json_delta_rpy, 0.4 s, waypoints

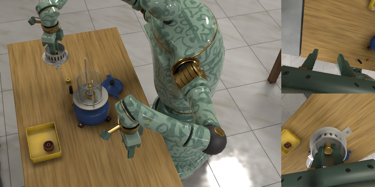R 601 -109 259, 0 0 -100, -41 -91 0, 23. L 428 442 270, 0 -1 -100, 2 -100 1, 55. Base. Camera 636 1118 1361, -22 -62 -75, -96 28 5

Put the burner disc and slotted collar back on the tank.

{"right": {"position": {"x": -45.5, "y": 73.7, "z": 82.5}, "rotation": {"roll": 0.0, "pitch": 0.0, "yaw": -0.4}, "grip": 0.00}, "left": {"position": {"x": -0.3, "y": -0.1, "z": 0.2}}, "base": {"forward": 0.2, "left": 0.2, "turn_left": 0.0}}
